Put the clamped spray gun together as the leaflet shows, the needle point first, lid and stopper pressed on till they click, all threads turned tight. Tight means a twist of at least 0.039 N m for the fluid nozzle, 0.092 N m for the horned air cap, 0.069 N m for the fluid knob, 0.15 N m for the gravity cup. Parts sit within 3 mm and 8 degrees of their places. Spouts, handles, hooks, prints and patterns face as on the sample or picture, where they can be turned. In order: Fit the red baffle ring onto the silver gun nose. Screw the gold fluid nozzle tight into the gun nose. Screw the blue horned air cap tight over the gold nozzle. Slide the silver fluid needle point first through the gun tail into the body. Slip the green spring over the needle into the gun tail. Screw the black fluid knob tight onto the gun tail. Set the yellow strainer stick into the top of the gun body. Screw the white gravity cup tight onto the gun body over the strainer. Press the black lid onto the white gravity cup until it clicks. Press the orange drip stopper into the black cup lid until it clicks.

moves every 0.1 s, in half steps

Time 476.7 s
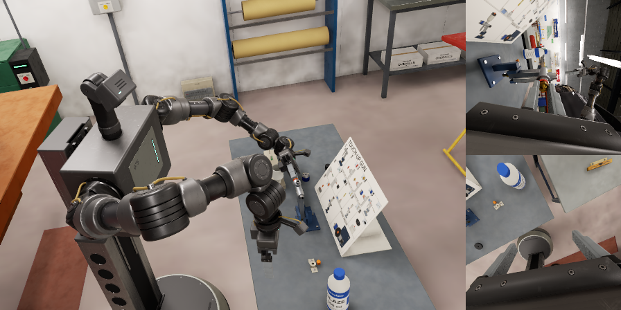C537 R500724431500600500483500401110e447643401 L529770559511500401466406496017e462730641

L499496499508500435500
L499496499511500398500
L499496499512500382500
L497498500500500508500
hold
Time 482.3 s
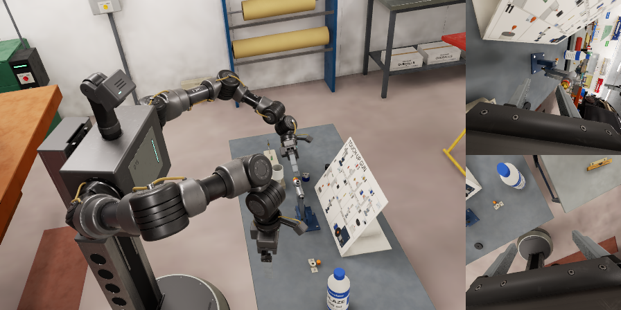C537 R500724431500600500483500401110e447643401 L532777575509553416488417446052e467706646

L505510514530486524500e522458488
L507512516532486522500
L508512517532484522500
L507512519531484521500
L507510519531482521500
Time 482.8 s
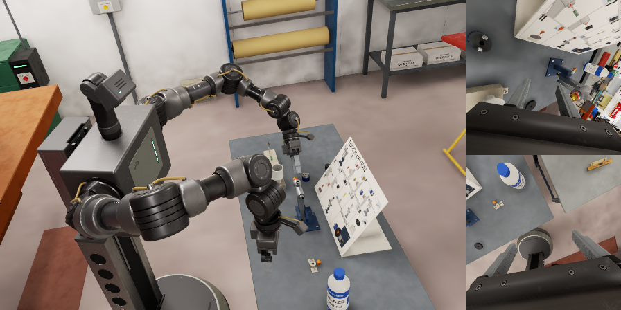C537 R500724431500600500483500401110e447643401 L533780580507575434511434426052e472697643

L508512520532482519500
L509512521531480518500
L512514524532480516500
L515514527532478516500
L515514527532478514500
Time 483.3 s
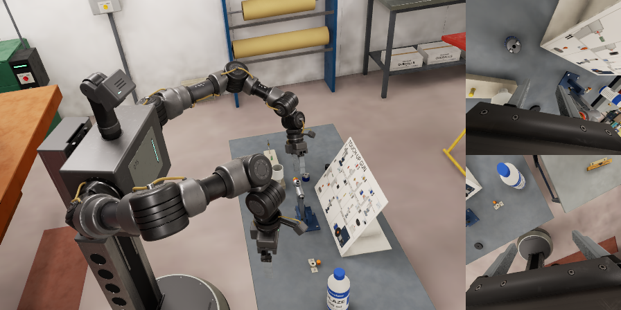C537 R500724431500600500483500401110e447643401 L536783586505590457534458416052e479692635

L516514532532478514500
L516514534532478511500
L516514534532478511500
L517516536532476508500
L519514535531478507500
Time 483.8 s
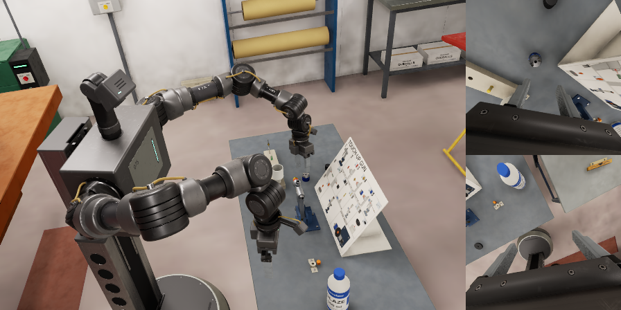C537 R500724431500600500483500401110e447643401 L541787594502599484553485417052e486690624

L519514535528480506500
L518514530524482505500
L512518524517488503500
L508522517511492500500
L505524509
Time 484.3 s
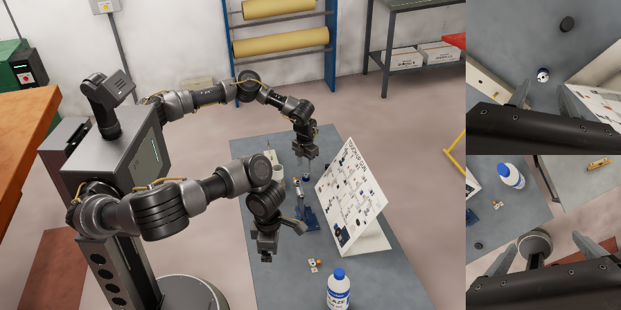C537 R500724431500600500483500401110e447643401 L544792600500600499563500422052e490693614

L503520503
L500512500
hold
L500500500
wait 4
L500494500500494500500
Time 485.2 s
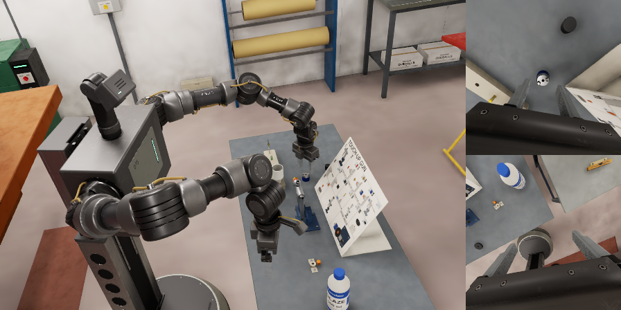C537 R500724431500600500483500401110e447643401 L544794600500600500563500422052e491695613

L500490500500488500500
L500492500500484500500
L499496501500482500500
L499502501500484500500
L499504501501490501500
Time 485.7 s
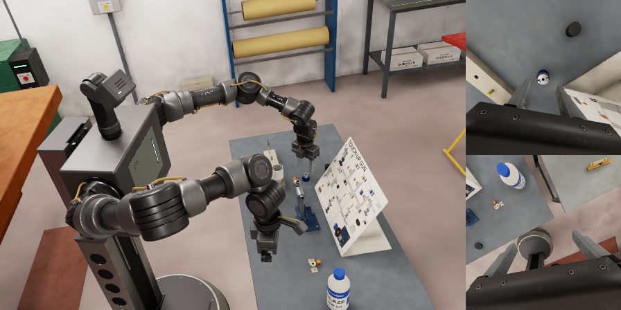C537 R500724431500600500483500401110e447643401 L544793600500600499572500431052e490695614

hold
L500502500500498500500
hold
hold
hold
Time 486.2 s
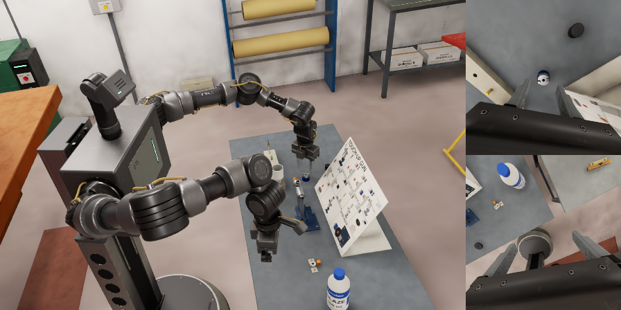C537 R500724431500600500483500401110e447643401 L544793601500600500574500432052e491695613

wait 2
L500502500
L500506500501500499500
L500518500
L500528497
L500540497
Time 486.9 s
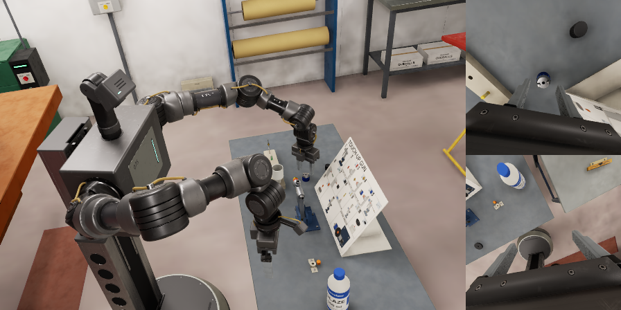C537 R500724431500600500483500401110e447643401 L544797600500600500573500432052e491698613

L501544499
L499542501
L500536500
L499526501
L500514500
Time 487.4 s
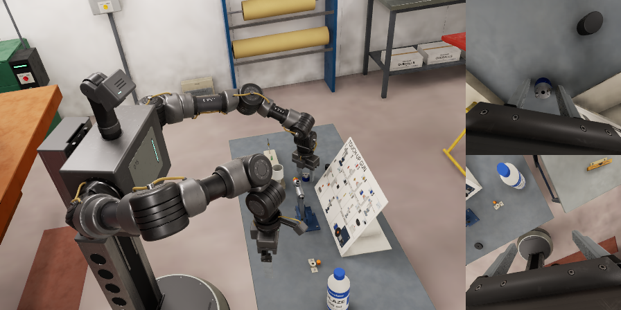C537 R500724431500600500483500401110e447643401 L544806601500600500574500432052e491705609

hold
hold
L500498500500500500473
hold
hold
hold
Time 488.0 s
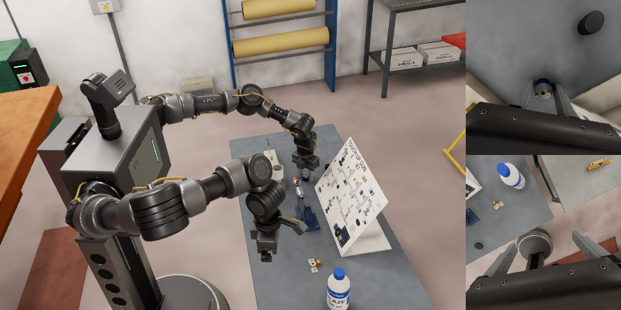C537 R500724431500600500483500401110e447643401 L544806600500600500573500432035e491705609

hold
L500500500
hold
L500496500500500500493
L500490500500500500504
L500482500
L500476500
